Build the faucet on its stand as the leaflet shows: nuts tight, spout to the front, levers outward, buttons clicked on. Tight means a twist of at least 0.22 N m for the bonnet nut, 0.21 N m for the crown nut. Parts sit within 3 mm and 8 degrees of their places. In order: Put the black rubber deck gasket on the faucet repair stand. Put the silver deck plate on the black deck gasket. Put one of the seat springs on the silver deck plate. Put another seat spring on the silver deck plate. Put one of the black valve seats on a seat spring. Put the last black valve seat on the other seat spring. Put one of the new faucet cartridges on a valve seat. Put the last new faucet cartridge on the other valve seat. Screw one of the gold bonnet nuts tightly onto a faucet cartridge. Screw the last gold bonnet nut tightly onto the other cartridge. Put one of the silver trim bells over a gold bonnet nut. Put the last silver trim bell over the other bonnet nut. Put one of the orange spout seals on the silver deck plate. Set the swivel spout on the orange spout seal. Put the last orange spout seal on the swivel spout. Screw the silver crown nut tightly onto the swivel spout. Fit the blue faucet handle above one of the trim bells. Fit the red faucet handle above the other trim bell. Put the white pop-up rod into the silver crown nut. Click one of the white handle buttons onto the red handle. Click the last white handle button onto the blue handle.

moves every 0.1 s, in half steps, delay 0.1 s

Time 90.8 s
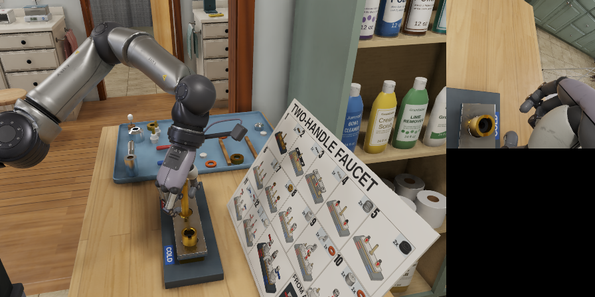C530 R482605379508599515448517416017t514519590i514560592m506537562r492534555e438549450

B547500500
B554500500
B552500500
B543500500
B528500500
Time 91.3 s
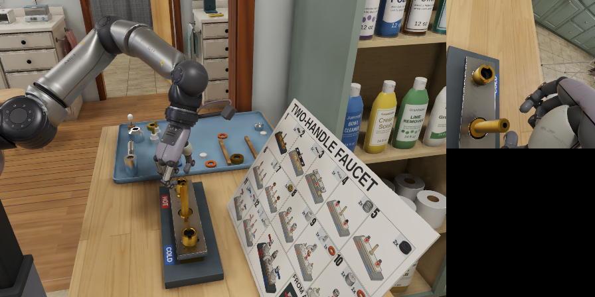C530 R477605404509599514448517416017t514519590i514560592m506537562r492534555e434549474

B512500500
hold
hold
hold
hold
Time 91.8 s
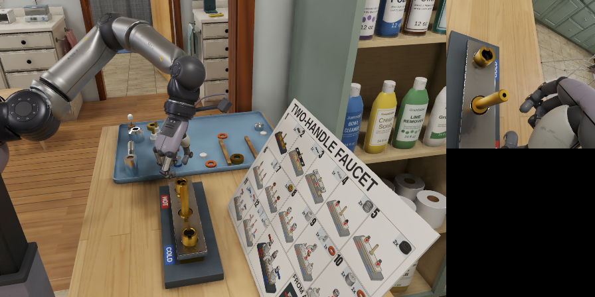C530 R476605407508599515448517416017t514519590i514560592m506537562r492534555e433549477

hold
hold
hold
Rt500500501i500500501
Rt500497505i500504506m499500506
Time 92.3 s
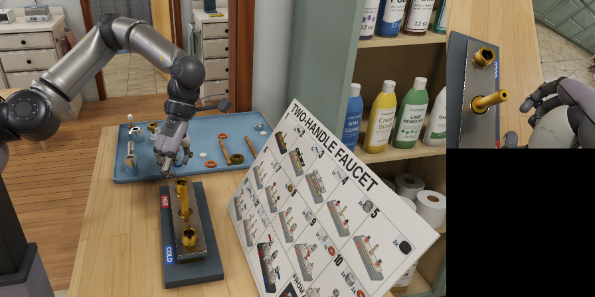C530 R476605407509599515448517416017t514519590i514560592m506537562r492534555e433549477

Rt500489512i501515513m499507524
Rt501477513i504524512m499529539
Rt500475508i505522506m501550536
Rt499482502m501540520
Ri503505499m500526504
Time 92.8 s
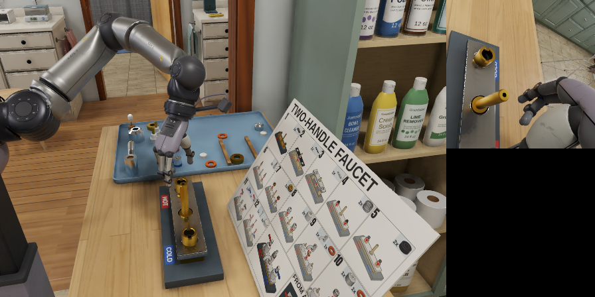C530 R476605407509599515448517416071t514495605i518586605m505571605r492534555e433549477

Rt499497499m500512499
hold
R497496503t499507501i500494501m500495500
R492488518499498501500t500516501i500486501m500488500
R485480540497496503500t500515501m500488500
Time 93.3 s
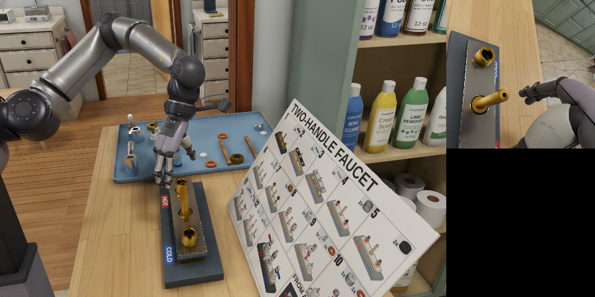C530 R476605407508599515448517416078t513494604i520585605m505585605r492534555e433548477

R474488578494490503500t500511500i500490500m500488500
R465502613493486504500t500511500i500490500m500488500
R458516638490482504500t500511500i500489500m500488500
R453522651488482505500t500505500i500490500m500495500
R452526655487482506500t500503500i500495500m500495500
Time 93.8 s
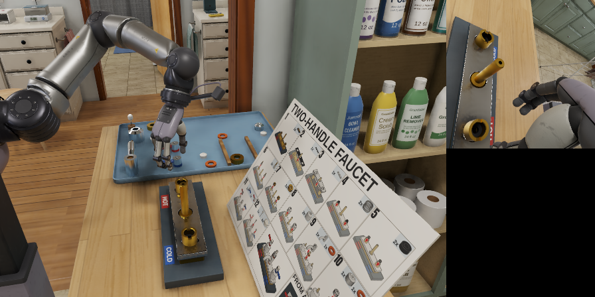C530 R470605428505599510455511411038t513514605i520565606m505565605r492534555e418550490

R450526656487480506500i500499500m500499500
R450528656488480508500t500505499i500498499m500496499r500500499
R450528656488480505500t500501500m500499500r500500501
R450528656488482505500t500505499i500496499m500497499r500500499
R451526658488480505500t500499500i500501500m500501500r500500501
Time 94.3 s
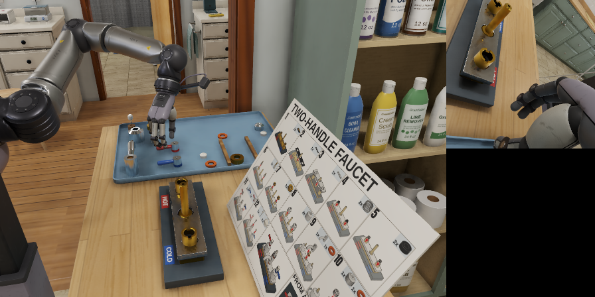C530 R462610454501600502466503406032t513517604i520561605m505562605r492534555e395559501

R451526658488480505500t499500500m500500501
R450526659488480505500i500502501m500500501
R450526659488482505500e443546511
R451526658489482502500e458548511
R453526654489482502500
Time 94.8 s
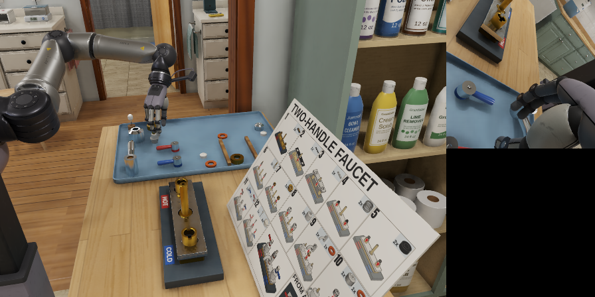C530 R453615484499600493478493403033t512517604i520562606m505562606r492534556e382567504

R455526644490482504500t501500500
R462524619491484502500
R470520589494488503500
R482514554
R492506527
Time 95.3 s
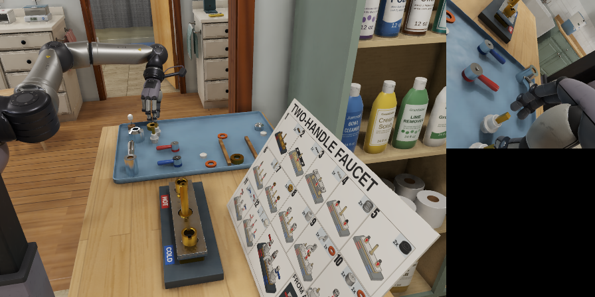C530 R445621508499599486488486402032t513517604i520562606m505562606r492534556e380573505

hold
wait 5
R500498497
hold
hold
R500512497500498500500
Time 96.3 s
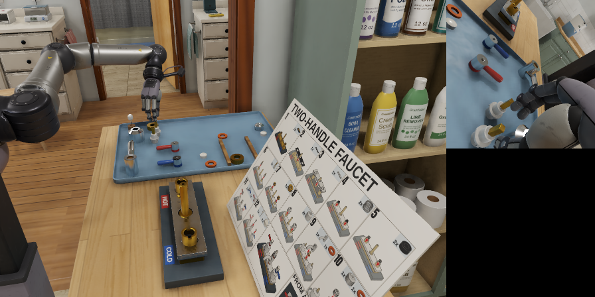C530 R445621510498599486489486402032t513517604i520562606m505562606r492534556e380574506

R500524497501496499500
R500538497
R499542499
R499544499
R499540499
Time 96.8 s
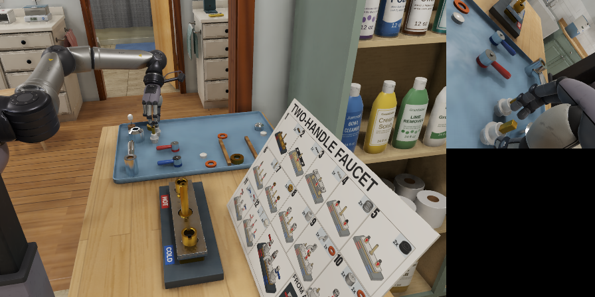C530 R445628510499599486491486401032t513517604i520562606m505562606r492534556e380576506

R499530499500500500500
hold
hold
hold
hold
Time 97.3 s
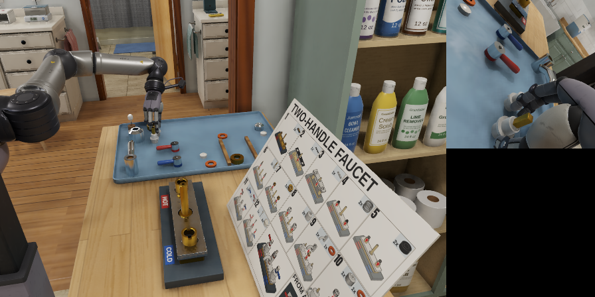C530 R445632510499599486491486401032t513517604i520562606m505562606r492534556e380578506

Rt500504500i500495500m500495500
Rt500505500i500494500m500494500
Ri500494500m500494500
Rt500504500i500494500m500494500
Rt500504500i500494500m500494500
Rt500504500i500494500m500494500
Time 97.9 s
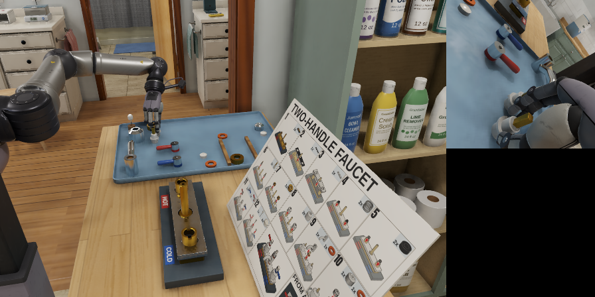C530 R445632510499599486491486401018t513523604i520553606m505553606r492534556e380578506

Rt500504500i500493499m500494499
Rt500504500i500493499m500498499
Rt499500500i500494500
Rt500506498i499498499m500497498r500500499
Rt501511497i499497498m500494498r500500497
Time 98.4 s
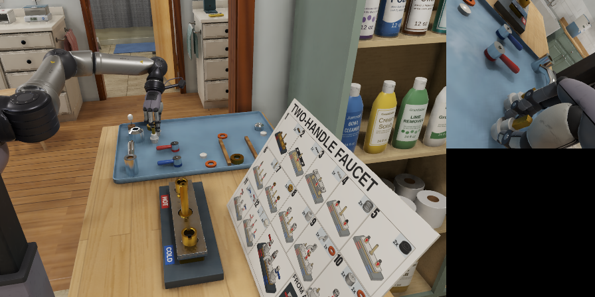C530 R445631510499599486491486401012t513523605i520547606m505550605r492534556e380578506

Rt501512497
R499496499i499496498
R499482499t501511497m500494498r500500498
R500464497r500500498e499490499
R499432493t501511497i499495499r500500498e496474496
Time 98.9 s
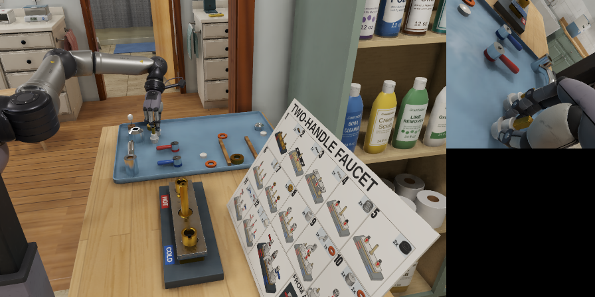C530 R445630510499599486491486401011t513525604i520548605m506549606r492534552e380577506

R502406482r500500498e493462493
R511400447500498500500t501512496m499493497r500500498
R524408405500496500500i499495498r500500498
R536430367r500501498
R541448346500494500500t501513496i499494497r500501498
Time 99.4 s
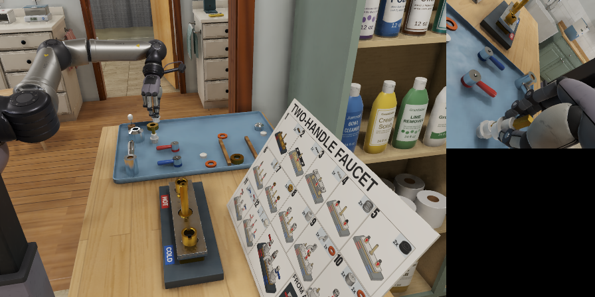C530 R449614499499599487492487401010t513525604i520548605m505549606r492534549e378569504

R542462335t501514496m500492497
R543468331497494500500i499493498r500501499
R545470329497494500500e531468493
R545470329497494500500m500492496r500501499
R545470329499494499500
